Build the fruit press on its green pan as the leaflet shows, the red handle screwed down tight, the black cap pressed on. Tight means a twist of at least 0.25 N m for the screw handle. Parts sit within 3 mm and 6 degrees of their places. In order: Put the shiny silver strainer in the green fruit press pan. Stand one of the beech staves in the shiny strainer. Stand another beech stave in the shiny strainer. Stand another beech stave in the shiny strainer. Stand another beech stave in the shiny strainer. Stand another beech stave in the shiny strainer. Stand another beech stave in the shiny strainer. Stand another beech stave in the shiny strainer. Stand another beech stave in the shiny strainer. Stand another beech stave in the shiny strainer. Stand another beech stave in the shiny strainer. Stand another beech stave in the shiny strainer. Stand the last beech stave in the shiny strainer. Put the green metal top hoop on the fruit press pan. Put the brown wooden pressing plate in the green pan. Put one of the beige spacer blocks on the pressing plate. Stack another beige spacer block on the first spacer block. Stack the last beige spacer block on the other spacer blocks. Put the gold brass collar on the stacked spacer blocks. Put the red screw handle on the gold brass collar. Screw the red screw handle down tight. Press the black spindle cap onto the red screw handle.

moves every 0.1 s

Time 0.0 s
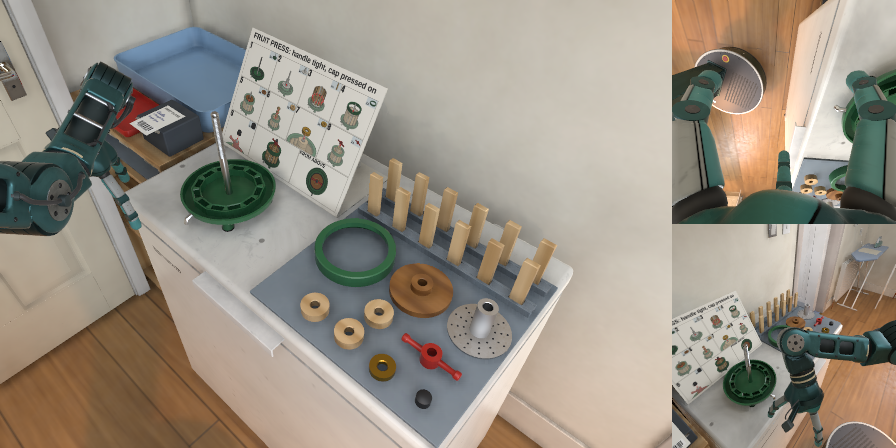C545 R394665423500600500591500542148t500416653i573542653m427542653e406609364

hold
R508498499500504500500t500506500i495497500m505497500
R519495497501511500500t500512500i490494500m510494500
R532491494502517501500t500511500i490494500m510494500
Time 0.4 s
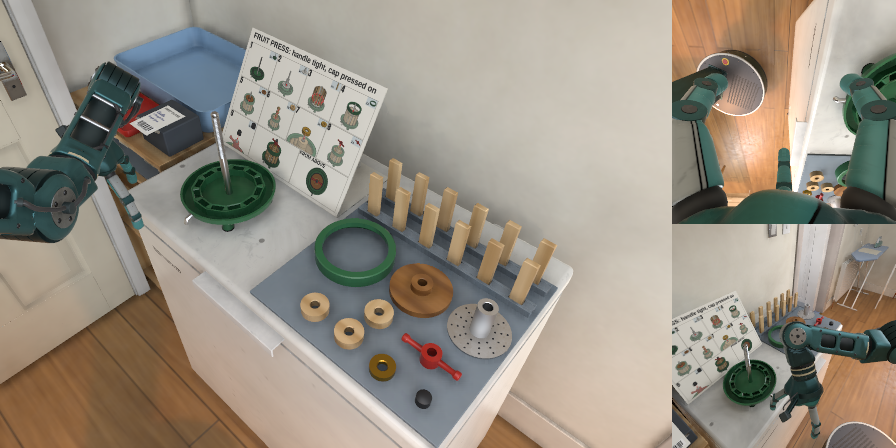C545 R399664422500600501595500533134t500425653i565538653m435538653e408610362

R542487491502522502500t500509500i491495500m509495500
R547484489502525501500t500506500i491495500m509495500
R548483488502526501500t500505500i491495500m509495500
R547483487502527501500t500505500i491495500m509495500
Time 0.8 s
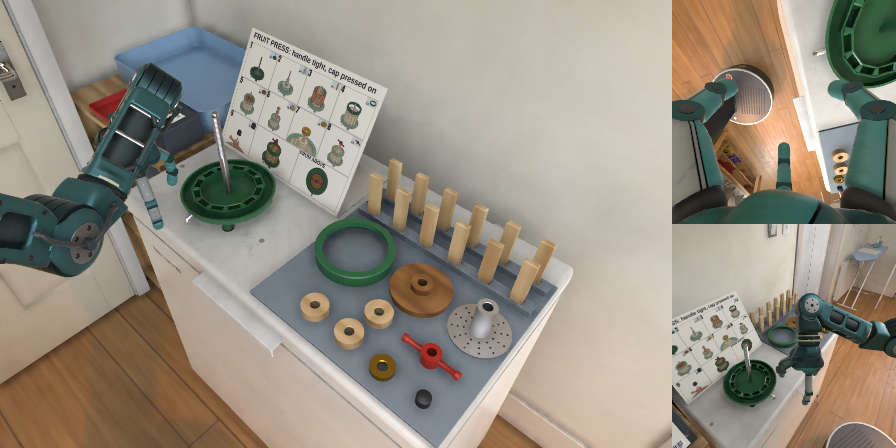C545 R419657418498600505600502496111t500433653i554531653m446531653e417615354

R547483486502527501500t500507500i491495500m509495500
R546482485503526501500t500508500i490494500m510494500
R546481485503526500500t500508500i490494500m510494500
R545482484503525500500t500508500i490494500m510494500
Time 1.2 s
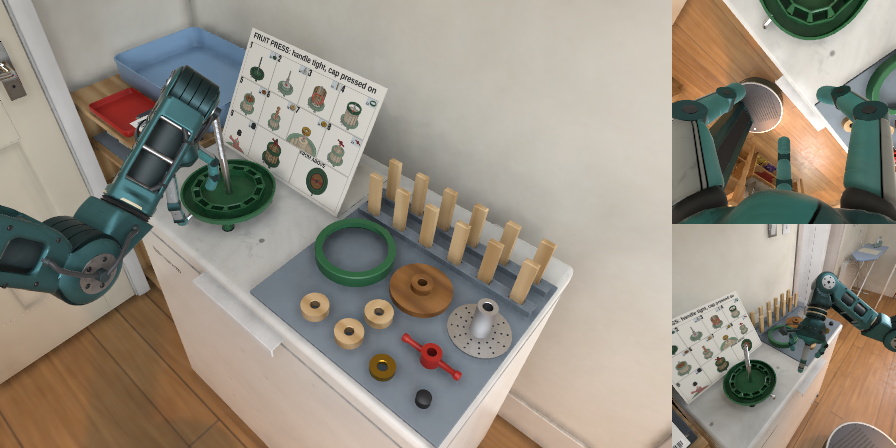C545 R438649412500600509591504459087t500443653i543525653m457525653e424618347

R542482484503524501500t500508500i490494500m510494500
R534485487502520501500t500508500i490494500m510494500
R523490491501515500500t500509500i495497500m505497500
R514494495501509499500t500512500i496498500m504498500
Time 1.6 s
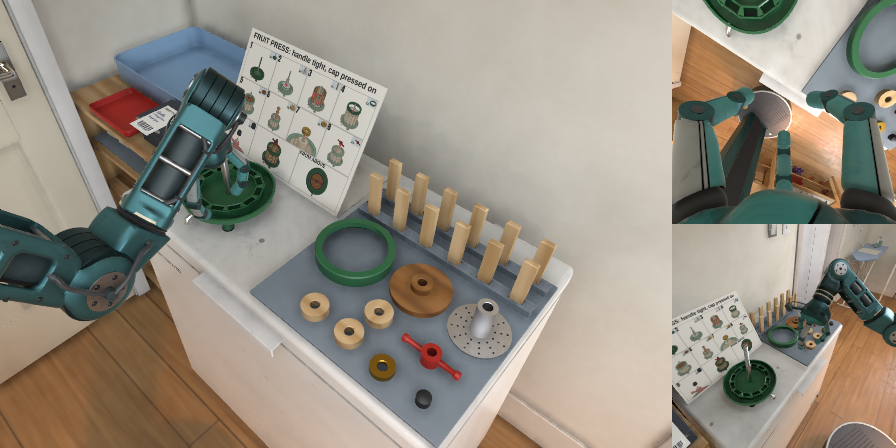C545 R452644407501599512577507436065t500454653i533519653m467519653e429619342

R507497497500504499500t500512500
R504499499t500506498i489494497m511494497
R502499500500500500500t500502500i499499500m501500500
Rt500501500
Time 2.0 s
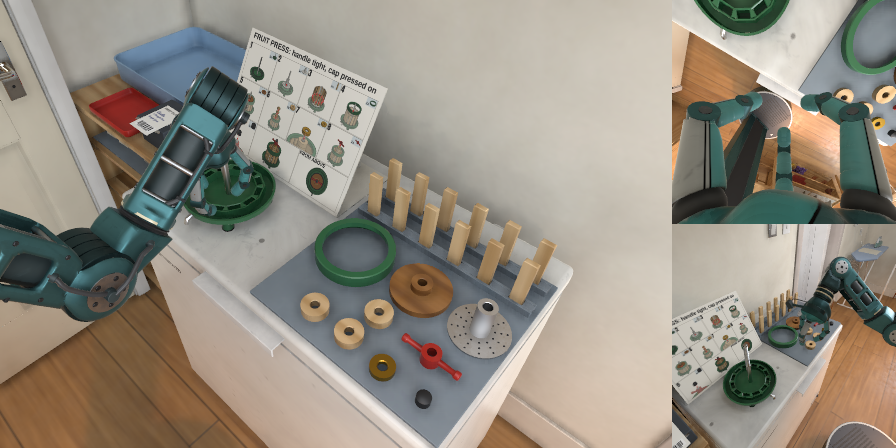C545 R453643407502599512575507435052t500462652i528516652m472516652e430619342

hold
Ri502501500m498501500
B500500496
B500500484
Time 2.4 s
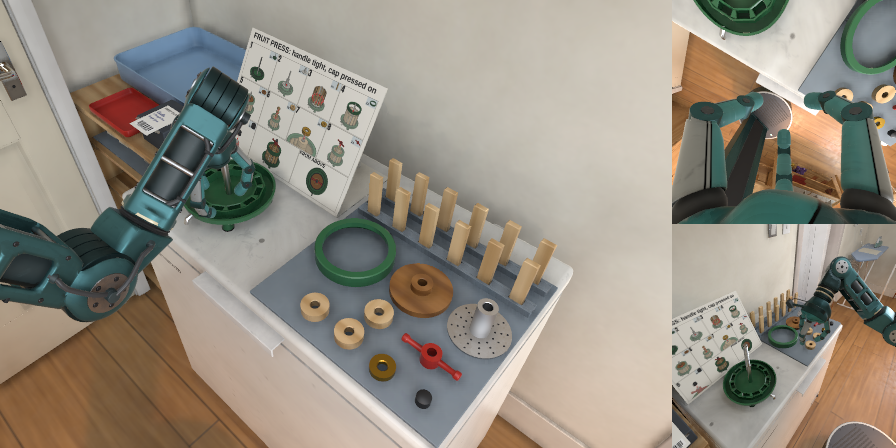C545 R454643406502599512575507434056t500463652i531518653m469518653e430619342

B500500468
R501500499 B500500453
B500500441
R501500498 B500500433
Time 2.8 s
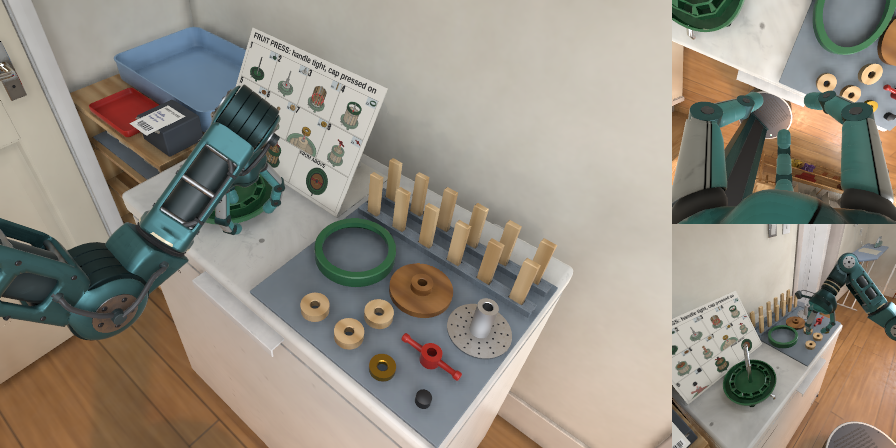C545 R469643395504599512565507424056t500463652i531518653m469518653e435619336

R501500498500501500500 B500500428
R500500499 B500500428
B500500430
B500500438
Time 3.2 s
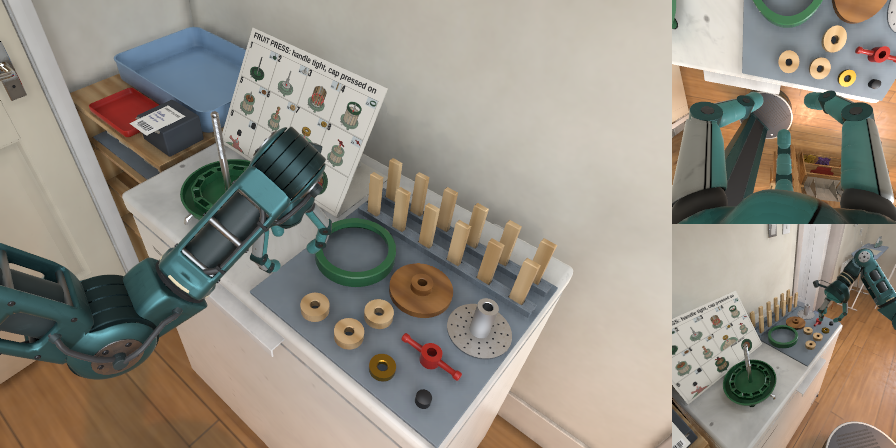C545 R487643375506599511547507412056t500463652i531518653m469518653e442619324

B500500448
B500500461
R499500501 B500500476
R499500502 B501500491
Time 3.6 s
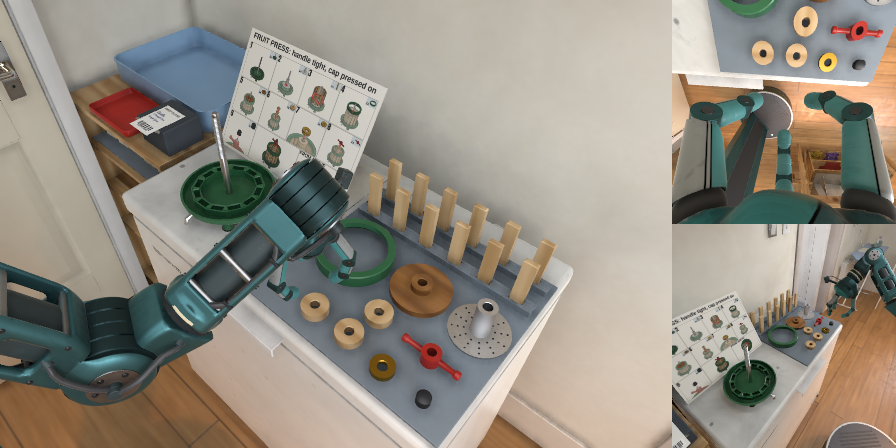C545 R494643364507599510538507408056t500463652i531518653m469518653e445619317

R499500502500499500500 B508500499
B520500501
B533500501
B544500501
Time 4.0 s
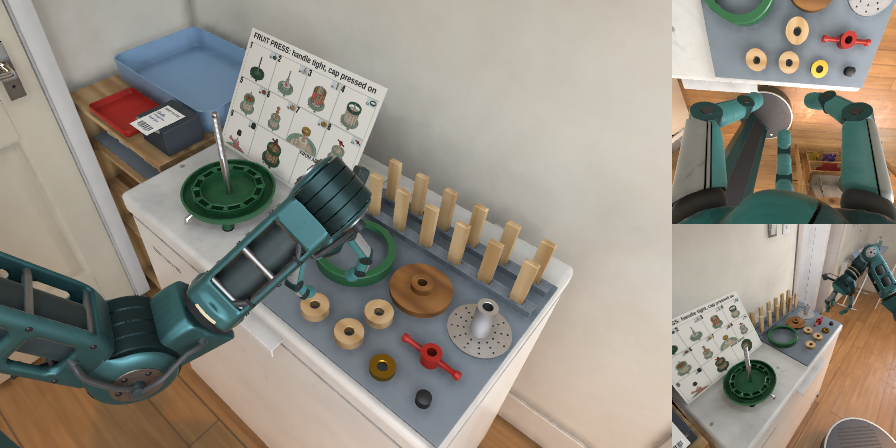C545 R503643364508599510538507408056t500463652i531518653m469518653e452619317

B553500500
B560500499
B564500499
B566500500
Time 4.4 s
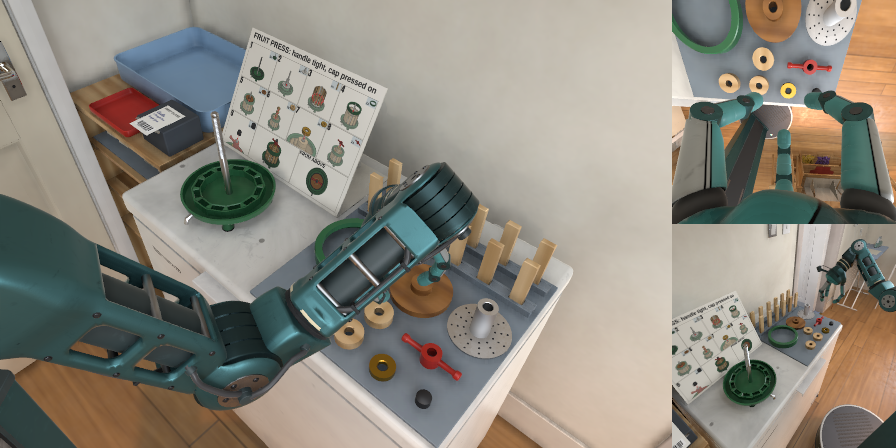C545 R530643363507599510538507408056t500463652i531518653m469518653e477619316

B565500500
B560500500
B554500499
B546500500
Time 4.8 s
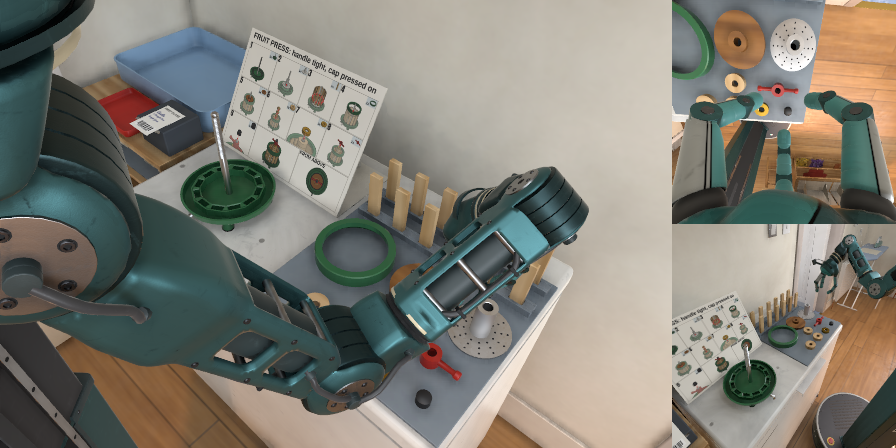C545 R555644362507599510538507408056t500463652i531518653m469518653e502619315

B535500500
B523500500
hold
B502500506
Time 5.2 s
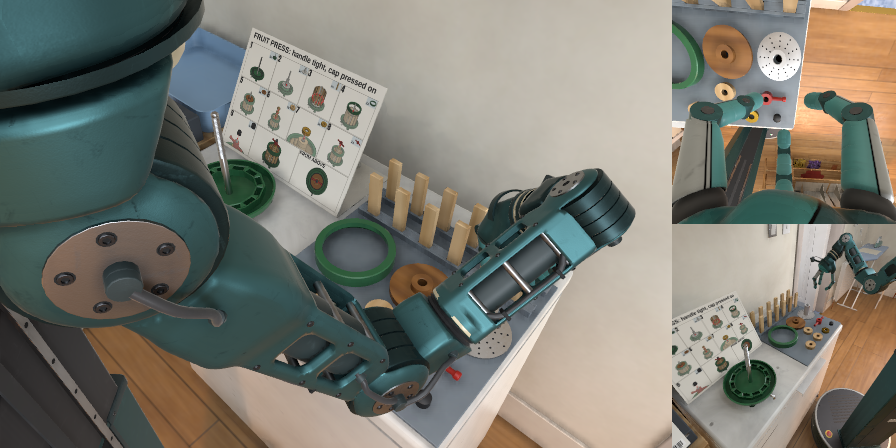C545 R564644362507599510538507408056t500463652i531518653m469518653e513619315

B499500518
R498499501 B500500534
B500500547
R502501502 B500500559
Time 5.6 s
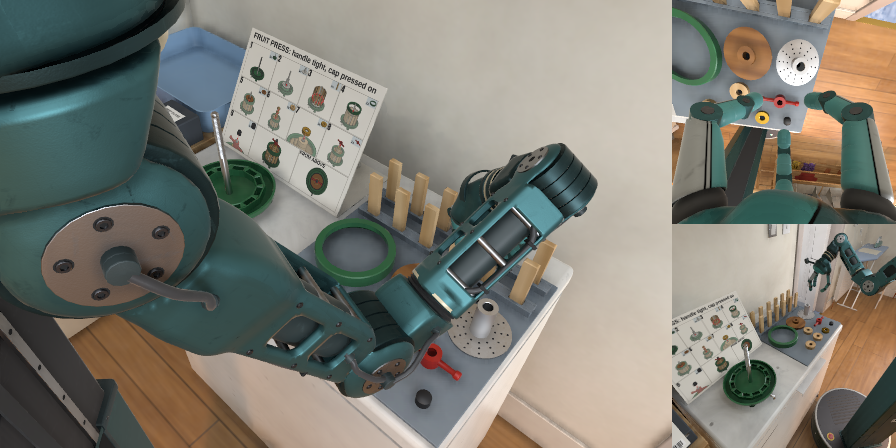C545 R555643374506599511548507412056t500463652i531518653m469518653e511619320

B500500567
R498500501 B500500573
B500500576
B500500576
